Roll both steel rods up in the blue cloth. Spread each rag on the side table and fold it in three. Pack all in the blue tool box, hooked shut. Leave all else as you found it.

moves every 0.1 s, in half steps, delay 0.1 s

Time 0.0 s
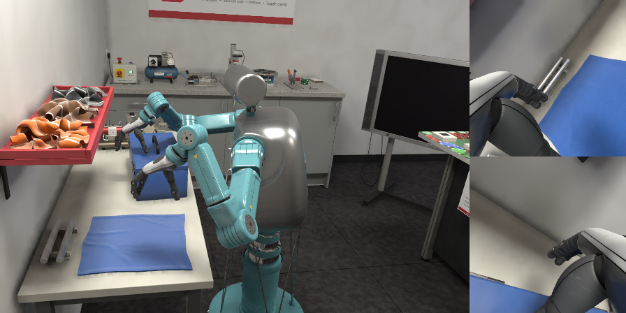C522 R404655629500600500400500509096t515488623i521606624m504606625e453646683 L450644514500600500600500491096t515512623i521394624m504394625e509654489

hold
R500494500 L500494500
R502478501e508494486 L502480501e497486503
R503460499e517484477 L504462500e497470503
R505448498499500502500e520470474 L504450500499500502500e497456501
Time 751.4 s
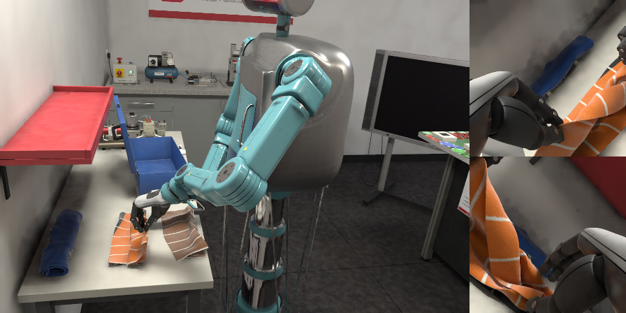C522 R433683548440579486423438482035t515522625i521572626m504572626e499623619 L441668508483598501598517498000t516461625i524449626m503450626e507599447

R498498499
hold
hold
R500502500501500494500t500505500i500496500m500496500
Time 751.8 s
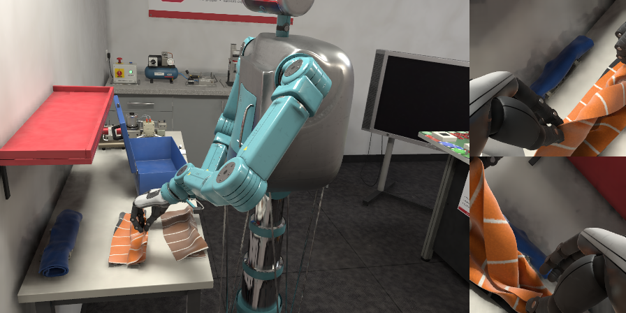C522 R432683548440579486423438482035t515522625i521572626m504572626e499623619 L441668508483598501598517498000t516461625i524449626m503450626e507599447

R498502499503500488500i500494500m500494500
R498502499504500480500i500497500m500497500
R496502498505500474500t501508498i500496499m500498499
R495502498507500468500t500501500i500498500m500498500
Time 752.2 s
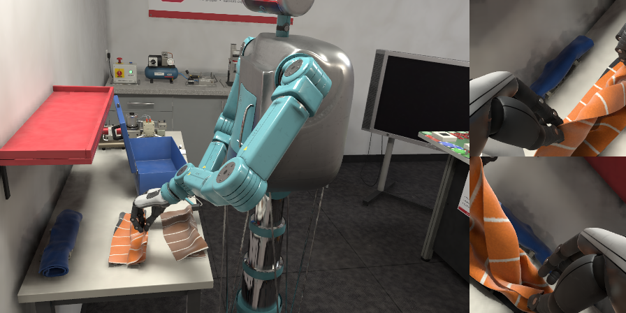C522 R432683548447584488419445481026t515527625i521567626m504568626e498623620 L441668508483598501598517498000t516461625i524449626m503450626e507599447

R494502499508500466500i500499500m500498500e474492504
R496504498507500470500t500498500
R496502498505500474500
R497502497504500482500
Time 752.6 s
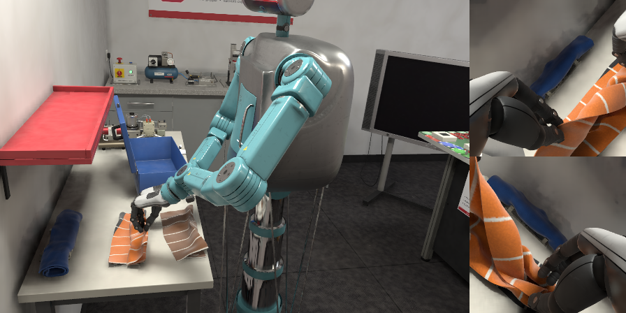C522 R432685548469595493408468479023t515528625i521566625m504566625e494621622 L441668508483598501598517498000t516461625i524449626m503450626e507599447

R499500497503500488500
hold
R500500500
hold
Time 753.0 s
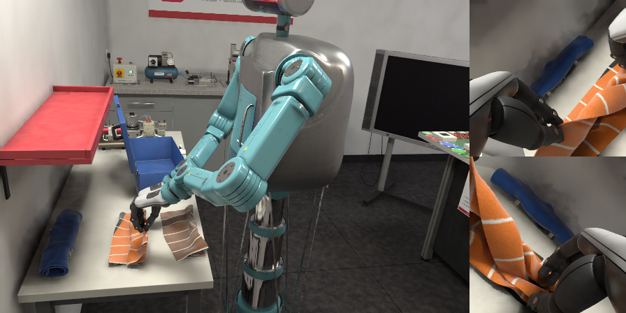C522 R432685548476597494406476478023t515528624i521566625m504566625e492621621 L441668508483598501598517498000t516461625i524449626m503450626e507599447

hold
R496502500t500504500i500495500m500495500
R494504499
R494506499t500504500i500495500m500494500
R496506500t500504500i500494500m500494500
R496504500i500494500m500494500
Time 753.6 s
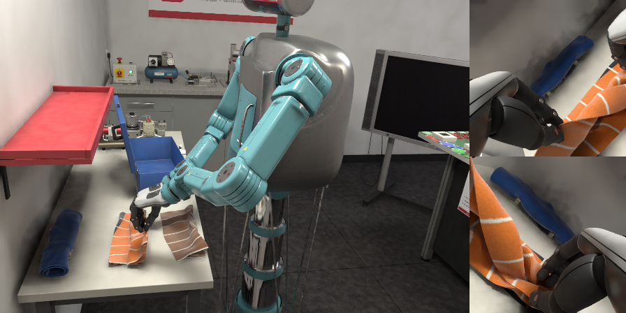C522 R431686548476597494406476478014t515532624i521561626m504561626e492621620 L441668508483598501598517498000t516461625i524449626m503450626e507599447

R496502500t500504500i500494500m500494500
Rt500504500i500494499m500494499
Rt499504500i500494499m500494499
Rt499504500i500494500m500494500
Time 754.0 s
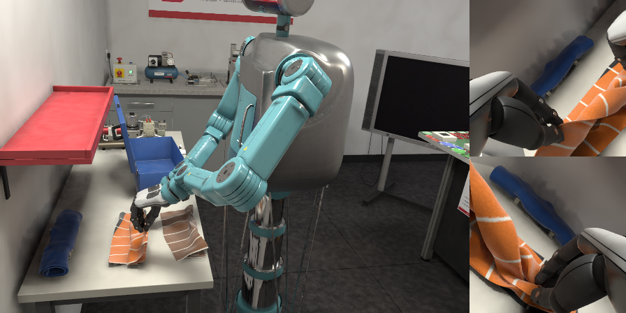C522 R431686548476597494406475478004t516536624i521555626m504554626e491621620 L441668508483598501598517498000t516461625i524449626m503450626e507599447

Rt500505500m500495500
Rt500507500i500495499m500496500
hold
Rt500508497i499495498m500496498
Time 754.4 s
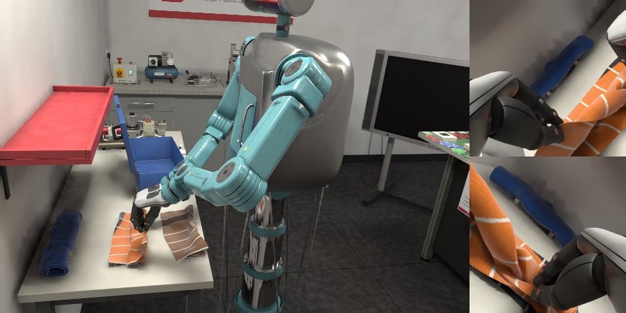C522 R431686548476597494406475478000t515536626i522551626m504550626e492621620 L441668508483598501598517498000t516461625i524449626m503450626e507599447

Rt501513495i499492497m501494497
Rt501514495i499492497m501493497
hold
hold
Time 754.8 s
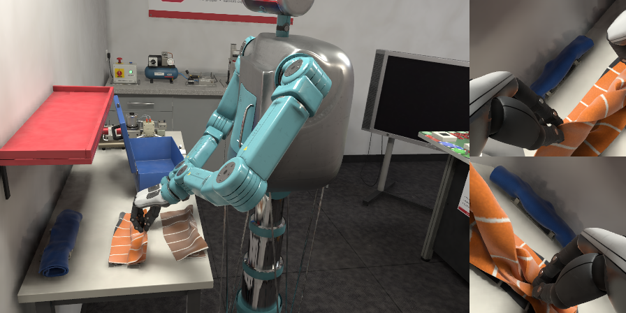C522 R431686548476597494406475478000t515539625i521547625m504549627e492621620 L441668508483598501598517498000t516461625i524449626m503450626e507599447

hold
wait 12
R501496503t501515495i499493497m501493496
R501488503t502518493i498491496
R502480505t502519493m501492496
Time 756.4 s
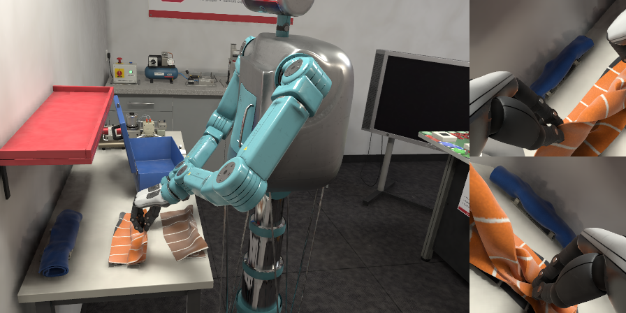C522 R431686548476597494406475478000t515539625i522546624m504549627e492621620 L441668508483598501598517498000t516461625i524449626m503450626e507599447

R501476507
R501476507501500498500
R499478506
R500484504
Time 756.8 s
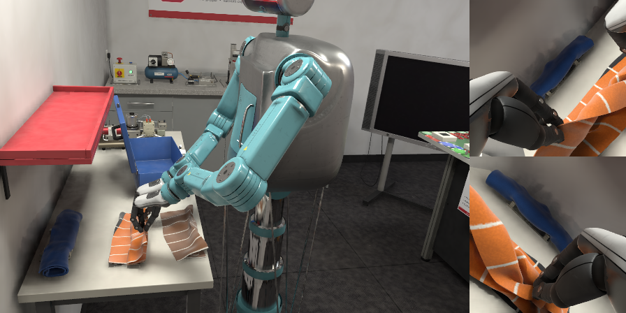C522 R431681549476597494405476478000t515539625i520547625m505549627e491620623 L441668508483598501598517498000t516461625i524449626m503450626e507599447

R501490503
hold
R500498500m500492495
hold
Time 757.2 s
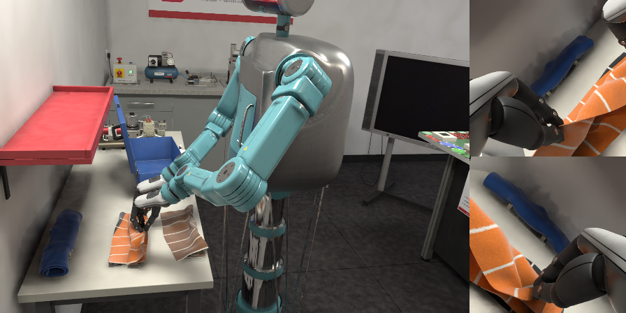C522 R431679550477597495405476478000t515539625i520548625m505549627e491620624 L441668508483598501598517498000t516461625i524449626m503450626e507599447

hold
hold
hold
hold
